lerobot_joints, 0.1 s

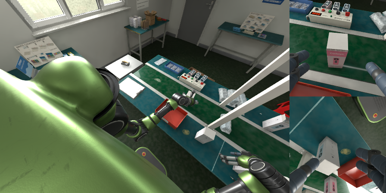R joints 15 -5 132 2 -86 -154, 461 -271 273, 12 29 -95, -84 54 5, 60, tips 0 -40 145, 12 38 147, -12 38 147. L joints -10 9 98 31 -52 83, 695 101 252, 78 13 -62, 16 -99 0, 94, tips 0 56 146, 12 -55 147, -12 -55 147. Torso joints 701. Base. Camera 85 50 946, 41 40 -82, 70 -71 0
{"right_j1.pos": 14.6, "right_j2.pos": -5.1, "right_j3.pos": 131.8, "right_j4.pos": 2.1, "right_j5.pos": -86.2, "right_j6.pos": -154.1, "right_grip.pos": 48, "right_thumb_x.pos": 0.0, "right_thumb_y.pos": -39.6, "right_thumb_z.pos": 145.2, "right_index_x.pos": 11.5, "right_index_y.pos": 37.5, "right_index_z.pos": 146.5, "right_middle_x.pos": -11.5, "right_middle_y.pos": 37.7, "right_middle_z.pos": 146.5, "left_j1.pos": -10.4, "left_j2.pos": 9.1, "left_j3.pos": 97.6, "left_j4.pos": 30.6, "left_j5.pos": -52.0, "left_j6.pos": 83.0, "left_grip.pos": 75, "left_thumb_x.pos": 0.0, "left_thumb_y.pos": 56.2, "left_thumb_z.pos": 145.5, "left_index_x.pos": 11.5, "left_index_y.pos": -54.9, "left_index_z.pos": 147.1, "left_middle_x.pos": -11.5, "left_middle_y.pos": -54.9, "left_middle_z.pos": 147.0, "t1.pos": 700.8, "forward.pos": 0.0, "left.pos": 0.0, "turn_left.pos": 0.0}

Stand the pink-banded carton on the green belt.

{"done": true}
